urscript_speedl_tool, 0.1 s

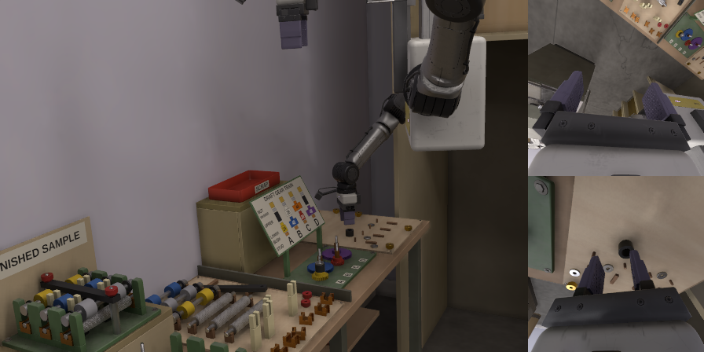R 256 686 2091, 0 100 0, -10 0 99, 42. L 59 27 1225, 0 100 0, 17 0 98, 94. Base. Camera 756, -2 23 97, 100 7 0

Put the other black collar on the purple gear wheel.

speedl(in_tool([-0.018, 0.041, 0.048, 0.00, 0.00, 0.00]), a=5) # right
rq_move(141) # right
speedl(in_tool([0.000, 0.000, 0.000, 0.00, 0.00, 0.00]), a=5) # left
rq_move(0) # left
set_base([0.000, 0.000, 0.00])
